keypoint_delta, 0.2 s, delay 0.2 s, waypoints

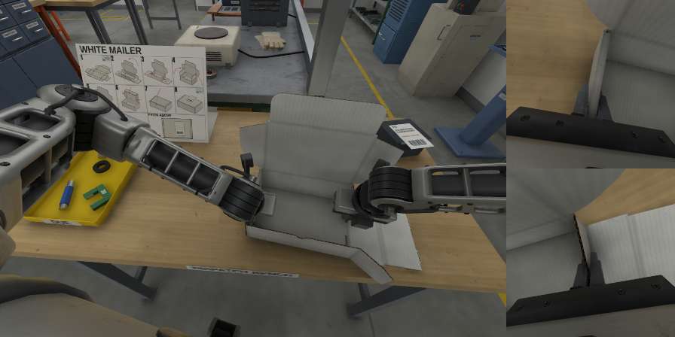R 240 474 261, 8 95 30, 96 0 -27, 2. L 6 473 298, 12 85 51, 97 0 -23, 10. Base. Head 16 49. Camera 1299, 0 75 66, 100 0 0

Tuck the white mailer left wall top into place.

R501504500504501498495501500 L500514501495501499504501497 B500500500
